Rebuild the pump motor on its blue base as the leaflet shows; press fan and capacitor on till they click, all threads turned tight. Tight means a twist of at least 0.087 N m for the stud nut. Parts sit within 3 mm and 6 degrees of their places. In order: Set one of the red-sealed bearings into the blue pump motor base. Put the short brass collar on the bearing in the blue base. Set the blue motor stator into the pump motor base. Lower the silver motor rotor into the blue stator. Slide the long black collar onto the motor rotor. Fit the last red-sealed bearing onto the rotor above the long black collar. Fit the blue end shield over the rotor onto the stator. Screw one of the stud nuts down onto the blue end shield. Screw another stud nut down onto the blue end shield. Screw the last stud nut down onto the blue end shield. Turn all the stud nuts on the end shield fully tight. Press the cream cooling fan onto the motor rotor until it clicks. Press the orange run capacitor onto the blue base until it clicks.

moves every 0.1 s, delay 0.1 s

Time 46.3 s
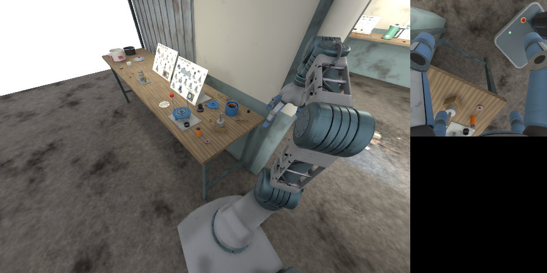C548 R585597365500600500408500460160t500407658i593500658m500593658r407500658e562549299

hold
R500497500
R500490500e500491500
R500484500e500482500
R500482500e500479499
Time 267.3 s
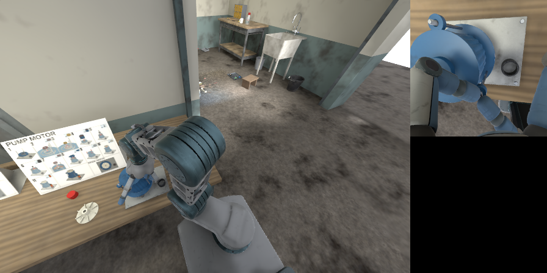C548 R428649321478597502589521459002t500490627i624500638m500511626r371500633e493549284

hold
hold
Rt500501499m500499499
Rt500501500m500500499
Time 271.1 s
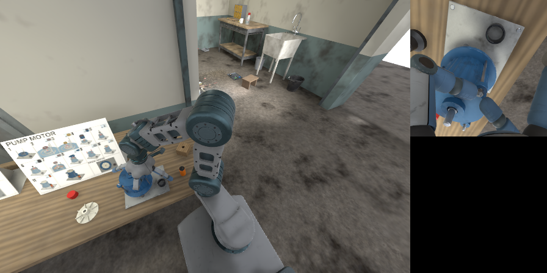C548 R429649322478597502505503400011t500485627i624500638m500515627r376500638e504548307

R500501500513444499500
R500502500512444499500
R501502500510457499500
R500501500505478500500
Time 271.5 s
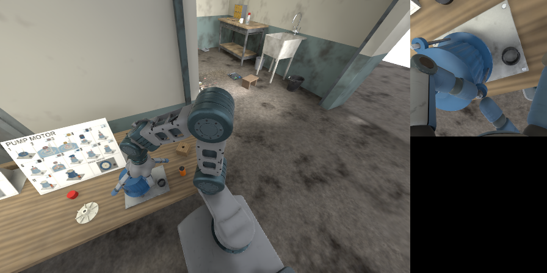C548 R428649321478597502576519437011t500485627i624500638m500515627r376500638e504548310

hold
R500499500500500500500
hold
hold
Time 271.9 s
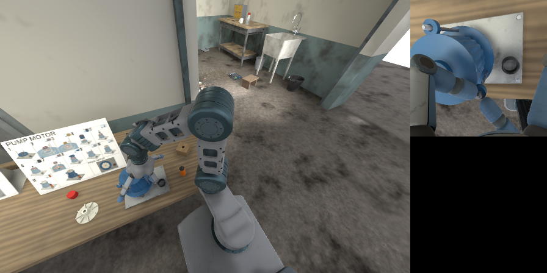C548 R429649321478597502586521454011t500485627i624500638m500515627r376500638e504548310

Rt500505500m500495500
hold
Rt500505500
Rt500505500m500495500
Rt500501500m500500501
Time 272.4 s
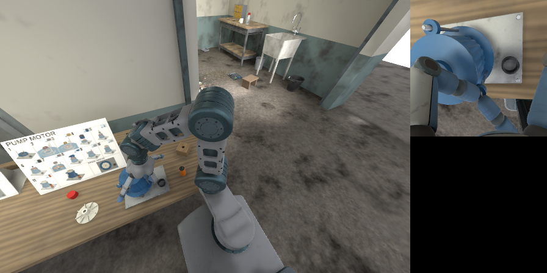C548 R429649321478597502586521454003t500489627i624500638m500511627r376500638e504548310

Rt500502497i498500502m500497497r502500502
Ri495500505m500496495r506500505
Rt500504497i493500506m500494496r506500506
Rt500504497i494500505m500494496r506500505
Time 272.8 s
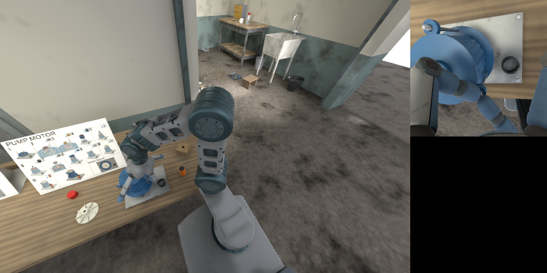C548 R429649321478597502586521454002t500490628i623500639m500511627r378500640e504548310

Rt500505497r506500504
Ri504500496r496500496
Rr495500495
Ri506500495r492500493
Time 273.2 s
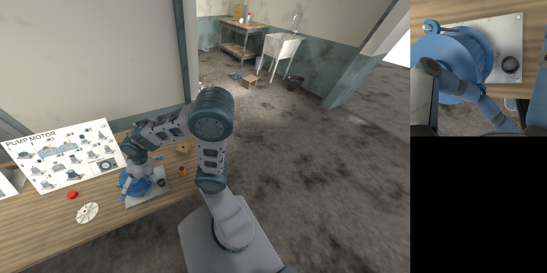C548 R429649321478597502586521454002t500490628i618500643m500511628r384500644e504549310

Ri506500494r493500494
Rr495500496
hold
hold
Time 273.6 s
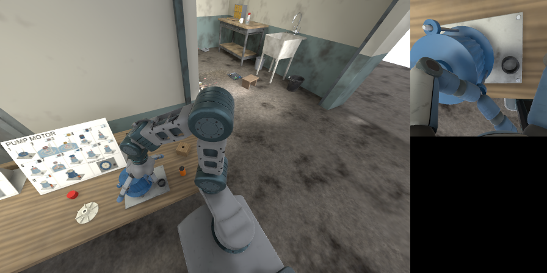C548 R429649321478597502586521454002t500490628i625500637m500511628r374500636e504548310

hold
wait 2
R500501500495523501500
R500501500490545501500
R500501500487556501500
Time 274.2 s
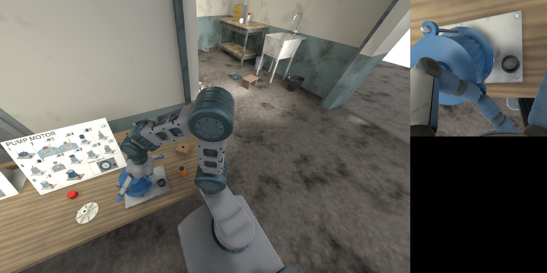C548 R429649321477597502580520444002t500490628i624500638m500511628r374500636e504548310

R500501501487556501500
R500501501487556501500
R500502501487557501500e496500490
R500502500487557501500
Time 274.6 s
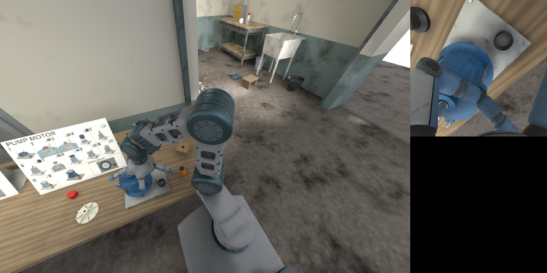C548 R429649322478597502514505401002t500490628i624500638m500511628r374500636e504548308

R499502500487556501500
R499502500487556501500
R499501501487556501500
R499501501487556501500
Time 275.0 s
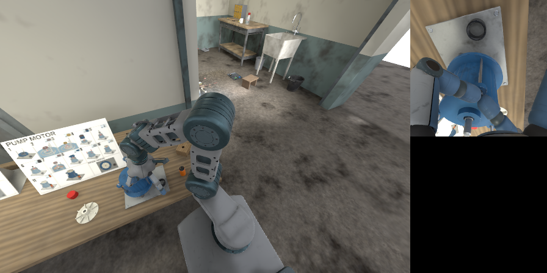C548 R429649321478597502437487423002t500491627i624500638m500511628r374500636e502549304

R499501501487557502500
R499501501487557501500
R499501501487556501500
R499501502487556501500
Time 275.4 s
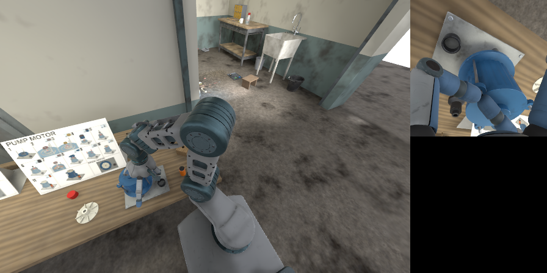C548 R429649321478597502403478496002t500491627i624500638m500511629r374500636e502549300

R499501502487556501500
R499501502487557501500
R499502502487557502500
R499502502487557502500
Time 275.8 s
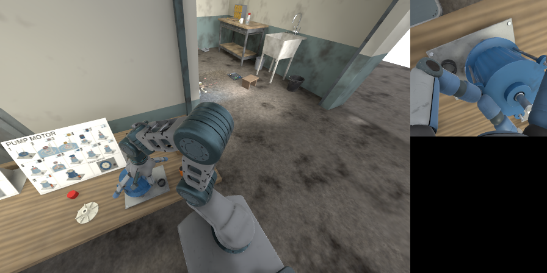C548 R429649321478598502432483572002t500491627i624500638m500511629r374500636e500549295

R500502502487556501500r497500497
R500502502487556501500
R500502502487556501500
R500502502487557501500m500494496
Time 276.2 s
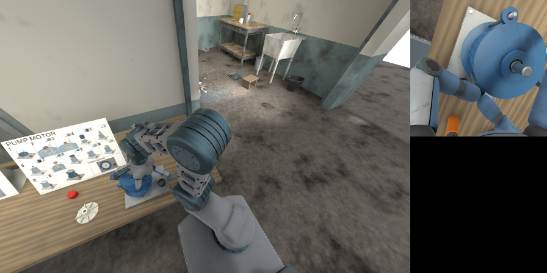C548 R429649321478597502507500600002t500490628i624500638m500511628r372500634e497549291

R500502501487557501500
R500502501487556502500t500505496
R500502501487556502500
R500502501487557501500
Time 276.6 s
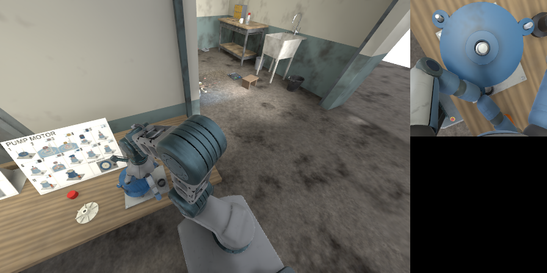C548 R428649321477597502577517562002t500490628i624500638m500510627r371500633e494549286

R500502501487557501500
R500502501487556501500e483499483
R500502501488552501500e478499479
R500502501493534500500
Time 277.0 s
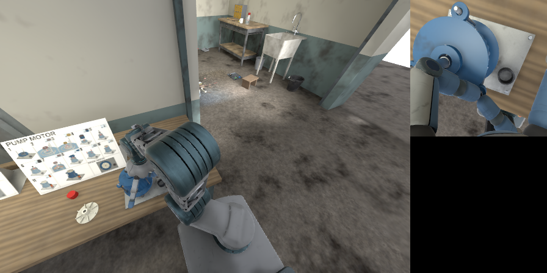C548 R428650321477597501596523483002t500490628i624500638m500510627r371500633e490549280

R500502501497513500500
hold
hold
Rt500504497i502500498m500496497
